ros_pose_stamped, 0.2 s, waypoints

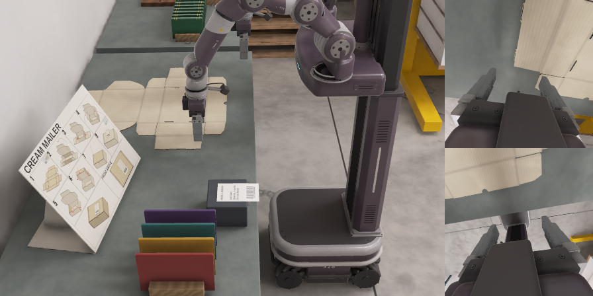R 333 -109 165, 0 0 -100, 0 -100 0, 94. L 483 266 73, 0 0 -100, 0 -100 0, 94. Base. Camera 357 1808 1103, 3 -81 -58, -100 -1 -3
right_pose: {position: {x: 0.3326, y: -0.1090, z: 0.1652}, orientation: {x: 1.000, y: 0.000, z: -0.001, w: 0.000}}
right_gripper: {position: 0.0940}
left_pose: {position: {x: 0.4833, y: 0.2657, z: 0.0728}, orientation: {x: 1.000, y: 0.000, z: -0.001, w: 0.000}}
left_gripper: {position: 0.0940}
base: {forward: 0.0000, left: 0.0000, turn_left: 0.000}

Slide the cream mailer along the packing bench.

right_pose: {position: {x: 0.3329, y: -0.1089, z: 0.1647}, orientation: {x: 1.000, y: 0.000, z: 0.000, w: 0.000}}
left_pose: {position: {x: 0.4833, y: 0.2662, z: 0.0717}, orientation: {x: 1.000, y: 0.000, z: 0.000, w: 0.000}}
left_gripper: {position: 0.0900}
base: {forward: -0.0003, left: 0.0004, turn_left: 0.000}
